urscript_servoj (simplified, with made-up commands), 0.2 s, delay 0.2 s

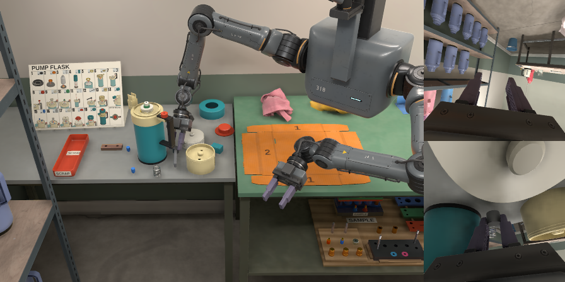R joints 131 53 138 103 45 4 101, 369 -557 786, 57 22 -79, -37 93 -1, 25. L joints 71 28 -98 117 -9 -89 106, 537 20 924, 92 0 -39, 0 100 0, 49. Torso joints 335. Base. Camera 1463 543 1876, -63 -52 -57, -62 78 -3
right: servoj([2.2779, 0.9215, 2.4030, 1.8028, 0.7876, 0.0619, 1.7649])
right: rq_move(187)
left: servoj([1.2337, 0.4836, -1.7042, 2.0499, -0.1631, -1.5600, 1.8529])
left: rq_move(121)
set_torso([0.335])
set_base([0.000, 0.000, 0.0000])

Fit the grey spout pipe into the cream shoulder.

right: servoj([2.4922, 0.6748, 2.1325, 2.0369, 0.8745, 0.0956, 1.6896])
right: rq_move(203)
left: servoj([1.2327, 0.4842, -1.7020, 2.0504, -0.1634, -1.5603, 1.8511])
